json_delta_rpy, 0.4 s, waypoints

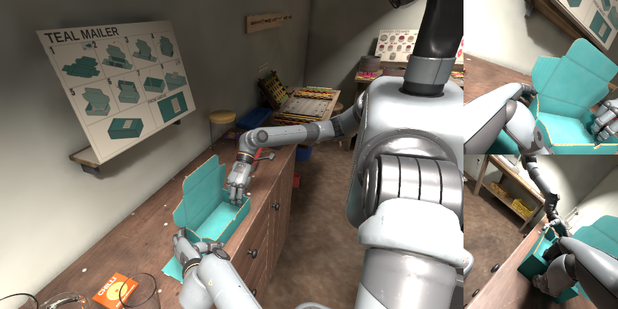R 453 -84 32, 2 18 -98, 1 98 18, 4, tips 17 36 123, 24 57 124, 6 56 124, -14 43 55. L 483 118 39, 2 -91 -42, -100 -1 -3, 96, tips 14 15 120, 30 -114 119, 6 -113 121, -19 -113 118. Base. Camera 155 559 626, 39 -78 -49, -90 -43 -4

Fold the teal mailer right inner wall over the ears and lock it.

{"right": {"position": {"x": -0.4, "y": -1.4, "z": -20.2}, "rotation": {"roll": -0.8, "pitch": 1.8, "yaw": -0.4}, "grip": 0.00, "thumb": {"thumb_x": 0.3, "thumb_y": 9.7, "thumb_z": -3.0}, "index": {"index_x": 0.0, "index_y": -4.9, "index_z": -1.8}, "middle": {"middle_x": 0.0, "middle_y": -3.0, "middle_z": -2.1}, "ring": {"ring_x": 0.0, "ring_y": -1.1, "ring_z": 2.1}}, "left": {"position": {"x": 1.6, "y": 0.3, "z": -0.6}, "rotation": {"roll": 0.0, "pitch": -0.3, "yaw": -0.2}, "thumb": {"thumb_x": -0.9, "thumb_y": -7.1, "thumb_z": 2.1}, "index": {"index_x": -0.1, "index_y": 6.2, "index_z": 2.6}, "middle": {"middle_x": 1.0, "middle_y": 3.1, "middle_z": 0.9}, "ring": {"ring_x": 0.1, "ring_y": 0.0, "ring_z": 0.1}}, "base": {"forward": 0.0, "left": 0.0, "turn_left": 0.1}}
